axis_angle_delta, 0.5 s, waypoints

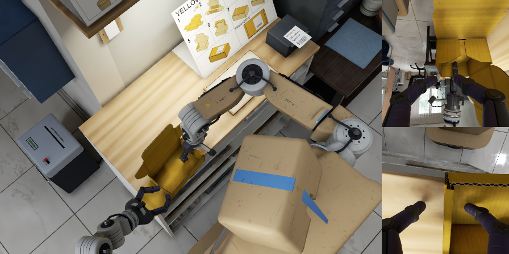R 406 -67 25, 10 1 -100, -10 99 0, 61, tips 0 -39 146, 0 38 147. L 348 123 94, 10 -81 -58, 99 13 -1, 25, tips 0 21 146, 0 -20 147. Base. Camera -8 224 1347, 33 -24 -91, -69 -72 -6

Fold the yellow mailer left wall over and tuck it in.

right position: -0.7 1.0 -0.5; rotation: 0.01 0.02 -1.00 34.0; gripper: 6.0; thumb: 0.0 0.1 0.0; index: 0.0 0.0 0.0
left position: -3.9 4.6 -3.2; rotation: -0.11 0.69 0.72 41.2; gripper: 2.5; thumb: 0.0 0.0 0.0; index: 0.0 0.0 0.0
base: 0.0 0.0 0.0
